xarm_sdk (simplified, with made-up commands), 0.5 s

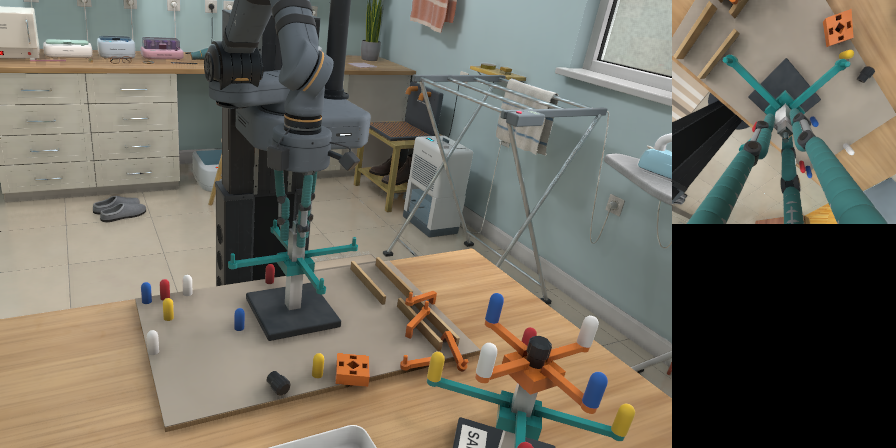R 463 -123 1004, 1 1 -100, 100 0 1, 28. Base. Camera 1320 -473 1467, -81 40 -43, 41 91 9
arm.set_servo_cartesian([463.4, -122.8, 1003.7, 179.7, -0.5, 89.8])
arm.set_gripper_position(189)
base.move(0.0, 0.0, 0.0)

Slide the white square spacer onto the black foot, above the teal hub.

arm.set_servo_cartesian([463.0, -121.7, 1002.7, 179.6, -0.4, 89.8])
arm.set_gripper_position(270)
base.move(0.0, -0.2, 0.0)
